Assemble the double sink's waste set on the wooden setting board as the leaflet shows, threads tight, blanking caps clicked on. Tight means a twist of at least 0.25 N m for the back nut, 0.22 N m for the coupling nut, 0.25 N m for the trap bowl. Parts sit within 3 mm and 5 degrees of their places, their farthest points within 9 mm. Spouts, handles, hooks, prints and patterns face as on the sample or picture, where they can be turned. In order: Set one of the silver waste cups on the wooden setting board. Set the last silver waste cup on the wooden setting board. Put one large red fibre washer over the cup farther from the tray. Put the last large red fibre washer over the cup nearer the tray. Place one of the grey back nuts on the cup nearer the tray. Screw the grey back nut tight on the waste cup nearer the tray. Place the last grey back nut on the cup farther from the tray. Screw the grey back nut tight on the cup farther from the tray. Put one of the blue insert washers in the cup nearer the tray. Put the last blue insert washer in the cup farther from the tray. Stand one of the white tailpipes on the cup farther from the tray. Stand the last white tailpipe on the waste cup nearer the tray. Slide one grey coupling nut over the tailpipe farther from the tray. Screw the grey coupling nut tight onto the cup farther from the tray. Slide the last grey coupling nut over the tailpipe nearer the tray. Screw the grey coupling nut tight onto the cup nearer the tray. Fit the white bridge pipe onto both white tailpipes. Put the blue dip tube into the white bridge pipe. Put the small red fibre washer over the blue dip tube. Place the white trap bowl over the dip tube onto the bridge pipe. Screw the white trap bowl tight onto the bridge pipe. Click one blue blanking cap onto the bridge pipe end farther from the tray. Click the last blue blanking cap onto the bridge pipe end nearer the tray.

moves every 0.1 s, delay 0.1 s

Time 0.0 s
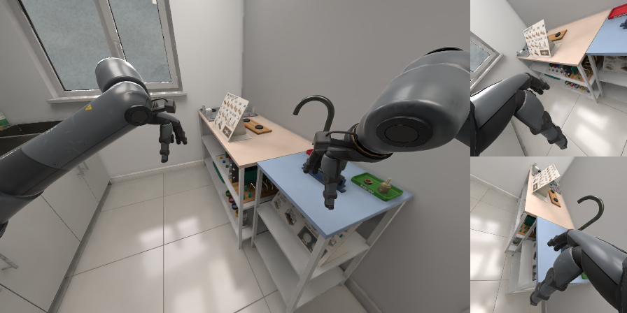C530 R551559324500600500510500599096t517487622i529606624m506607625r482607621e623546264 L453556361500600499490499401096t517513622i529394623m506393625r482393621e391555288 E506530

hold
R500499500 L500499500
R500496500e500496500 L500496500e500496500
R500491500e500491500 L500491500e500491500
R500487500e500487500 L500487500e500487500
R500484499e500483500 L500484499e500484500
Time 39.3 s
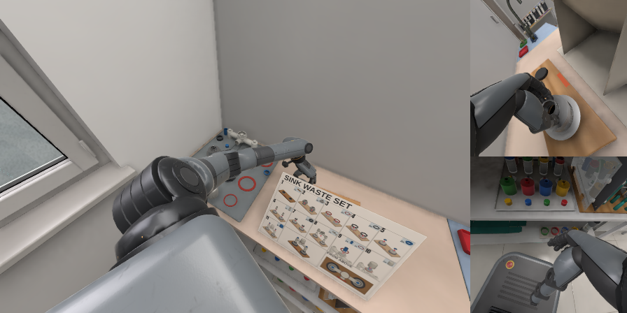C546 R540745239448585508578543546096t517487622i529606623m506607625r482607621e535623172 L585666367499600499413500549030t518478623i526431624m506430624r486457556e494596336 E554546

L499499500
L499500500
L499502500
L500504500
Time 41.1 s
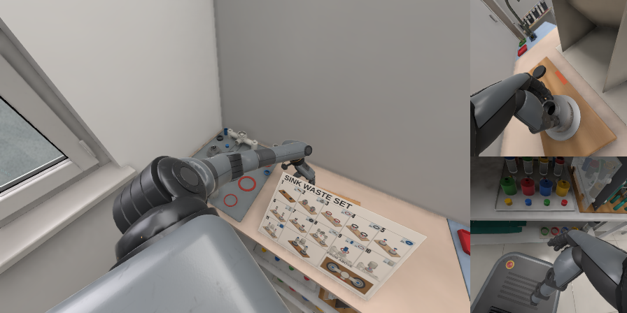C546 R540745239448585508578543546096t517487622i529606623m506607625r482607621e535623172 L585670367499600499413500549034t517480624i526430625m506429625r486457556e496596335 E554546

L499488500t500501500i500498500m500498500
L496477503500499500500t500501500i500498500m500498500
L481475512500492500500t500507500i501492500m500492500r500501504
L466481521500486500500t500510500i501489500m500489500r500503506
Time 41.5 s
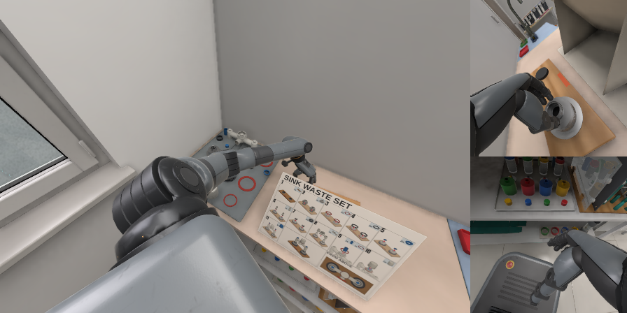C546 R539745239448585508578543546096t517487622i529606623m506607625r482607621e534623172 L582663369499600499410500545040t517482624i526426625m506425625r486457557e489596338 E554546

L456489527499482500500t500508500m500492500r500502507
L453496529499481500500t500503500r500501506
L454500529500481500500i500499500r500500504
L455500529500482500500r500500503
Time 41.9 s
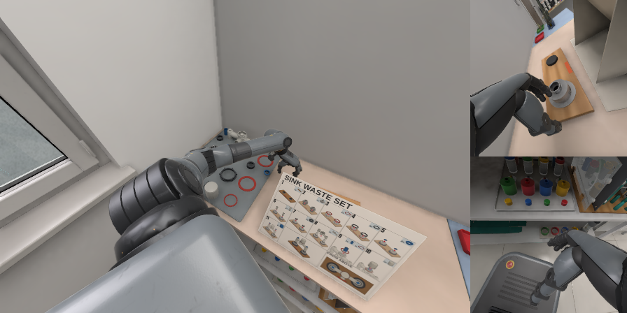C546 R540745239448585508578543546096t517487622i529606623m506607625r482607621e535623172 L563660381499600499402500518055t517490624i527417625m506418625r487460565e469596339 E554546

L455500528500482500500
L455500528500482500500
L454500529500482500500e468492496
L454501529500482500500e471491496
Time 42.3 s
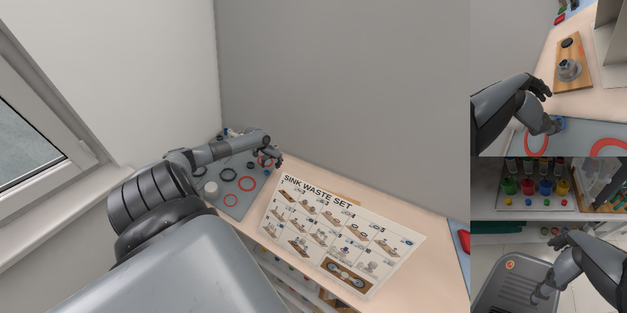C546 R540745239448585508578543546096t517487622i529606623m506607625r482607621e535623172 L543660394500600499400500491055t517489624i527418625m506418625r487460566e454594337 E554546

L455501528500482500500
L455500529500481500500
L454500529500481501500
L453500529500482501500
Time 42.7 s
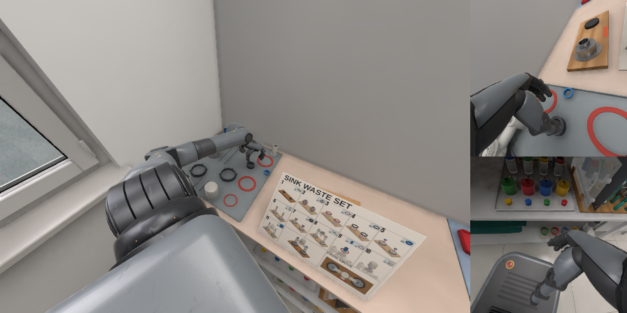C546 R540745239448585508578543546096t517487622i529606623m506607625r482607621e535623172 L523660406500600498407500464055t517489624i527418625m506418625r487460566e444591334 E554546

L454500529501482500500
L454500529501481500500
L455500528500482500500
L454500529500482501500
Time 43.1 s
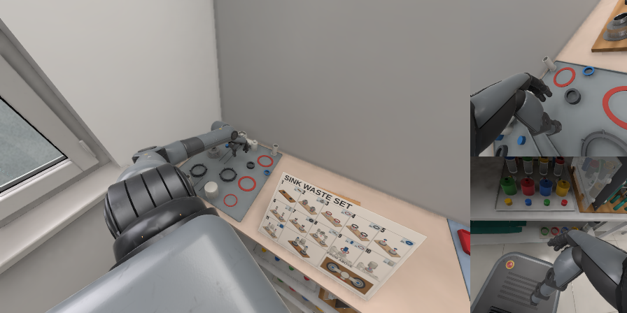C546 R540745239448585508578543546096t517487622i529606623m506607625r482607621e535623172 L503660418501600499420500440055t517489624i527418625m506418625r487460566e438589332 E554546

L454501529500481501500
L454500529501481500500
L454500529501482500500
L455500528500482501500
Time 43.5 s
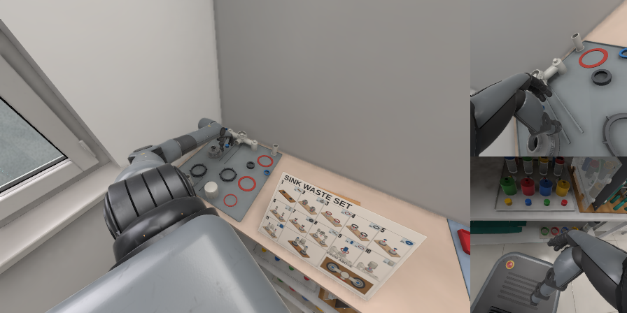C546 R540745239448585508578543546096t517487622i529606623m506607625r482607621e535623172 L482660431501600499440500420055t517489624i527418625m506418625r487460566e437588332 E554546

L459501526500483501500
L465504523501485500500
L477511515501490500500
L488516508500494501500
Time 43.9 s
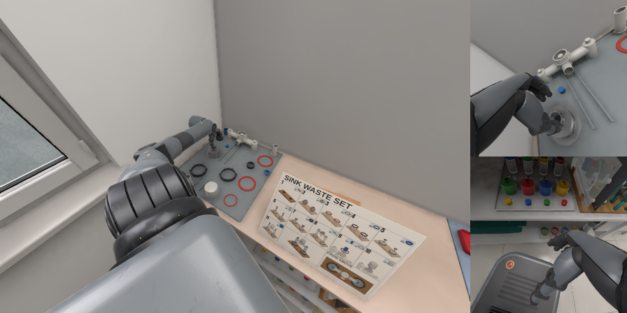C546 R540745239448585508578543546096t517487622i529606623m506607625r482607621e535623172 L467662440501600500459500409055t517489624i527418625m506418625r487460566e442588335 E554546

L497513503
L500507501
L500504500501500500500
hold
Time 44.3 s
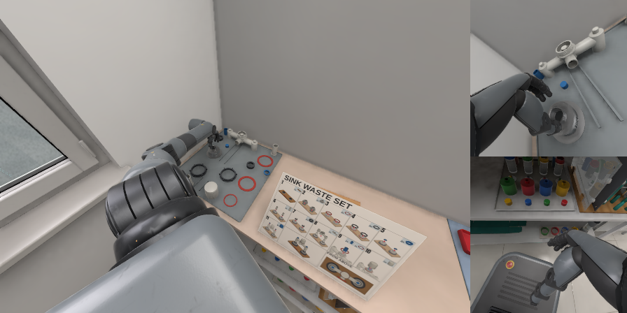C546 R540745239448585508578543546096t517487622i529606623m506607625r482607621e535623172 L466666441500600500461500408055t517489624i527418625m506418625r487460566e445589336 E554546

hold
hold
hold
L498508499
L497516498
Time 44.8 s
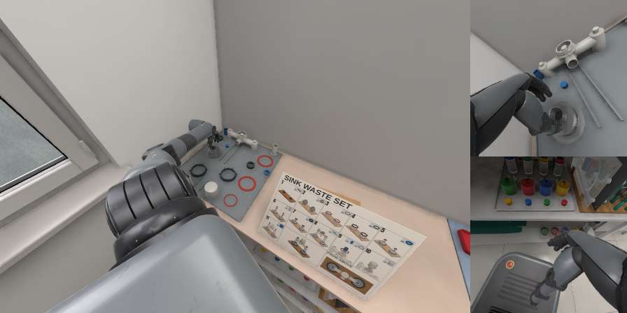C546 R540745239448585508578543546096t517487622i529606623m506607625r482607621e535623172 L466666441500600500461500408055t517489624i527418625m506418625r487460566e445590336 E554546

L498517499
L500513500
L501509500
L500505500
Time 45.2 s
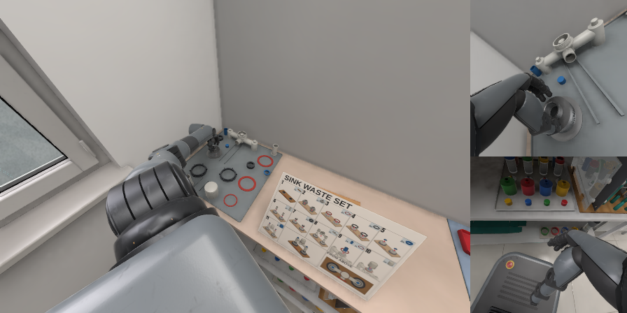C546 R540745239448585508578543546096t517487622i529606623m506607625r482607621e535623172 L465673440500600500461500408055t517489624i527418625m506418625r487460566e450592337 E554546

hold
hold
hold
Lt500494500i499506500m500506500
Lt500489500i499511500m500511500
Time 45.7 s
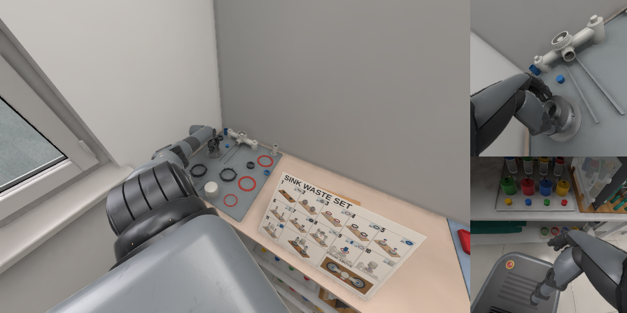C546 R540745239448585508578543546096t517487622i529606623m506607625r482607621e535623172 L465674441500600500461500408055t517489624i527418625m506418625r487460566e451592337 E554546

Lt500488500i499512500m500512500
Lt500489500i499512500m500512500
Lt500501500i500503500m500503500
Lt501485496i500507498m500506497r500500499
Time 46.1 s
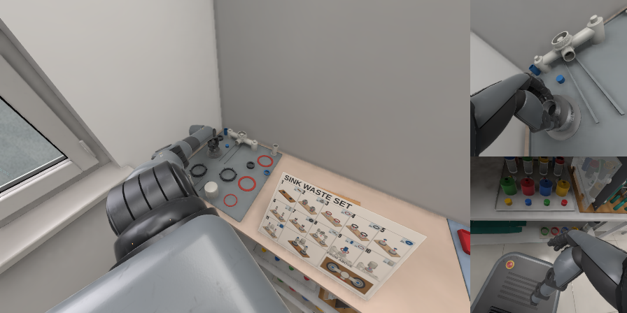C546 R540745239448585508578543546096t517487622i529606623m506607625r482607621e535623172 L465673441500600500461500408034t517480624i526430625m506430625r487460566e451592337 E554546

Lt503467488i499514495m500513493r500500497
Lt505455481i498520493m500519491
L502493499t505458482r500500497
L506482499500502500500t505457481i498525492m500523491r500500497
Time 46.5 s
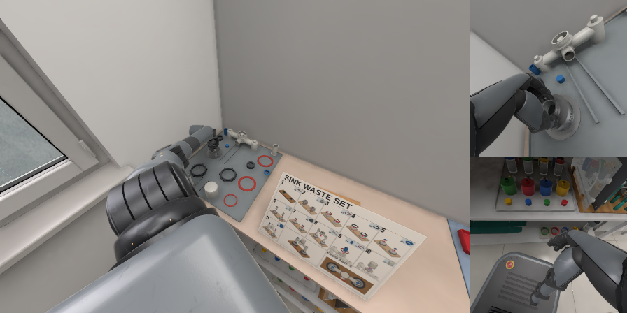C546 R540745239448585508578543546096t517487622i529606623m506607625r482607621e535623172 L465674440500600500461500408031t517477623i526430624m506430624r487459564e449592336 E554546

L517477496500506500500
L533479492500511500500t506457481r500500497
L545484489500514500500
L551486489500516500500r500499497e503496504
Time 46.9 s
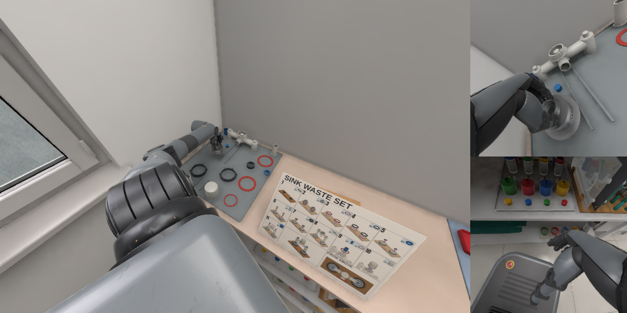C546 R540745239448585508578543546096t517487622i529606623m506607625r482607621e535623172 L476665438500600500450500413030t516477623i526430625m506430624r487459560e445590335 E554546

L552488489500516500500
L551488489500516500500
L549489489500516500500m500523490r500499498
L545489490500515500500
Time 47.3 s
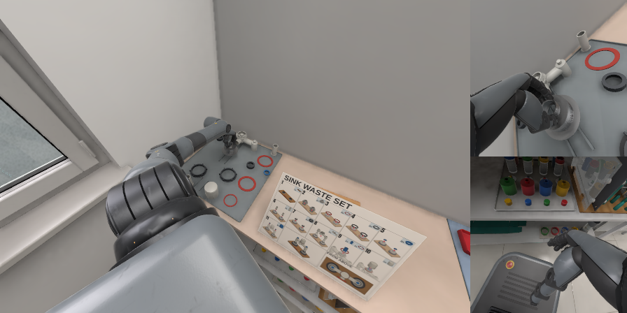C546 R540745239448585508578543546096t517487622i529606623m506607625r482607621e535623172 L498661434500600500431500428030t516477623i526430625m506430624r487458558e450589338 E554546

L540490491500513499500
L533491492500510499500
L524494494500507500500
L516496496500505500500
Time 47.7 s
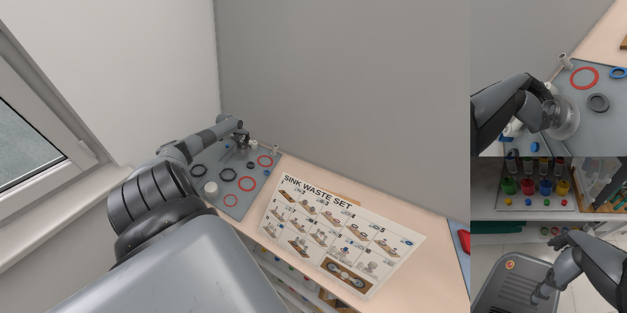C546 R540745239448585508578543546096t517487622i529606623m506607625r482607621e535623172 L514657430500600500419500441030t516477623i526430625m506430624r486458556e455589340 E554546

L508498498500503500500
L503499499
hold
L500499500t508456480r500499500
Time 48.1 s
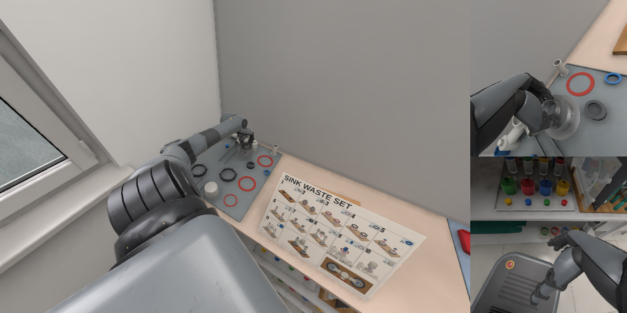C546 R540745239448585508578543546096t517487622i529606623m506607625r482607621e535623172 L517656430500600500417500444030t516477623i526430625m506430624r486458556e457589341 E554546

hold
R500498500 L500497500
R500491500e500491500 L500490500e500490501
R500482499e501482500 L500482500e500481501
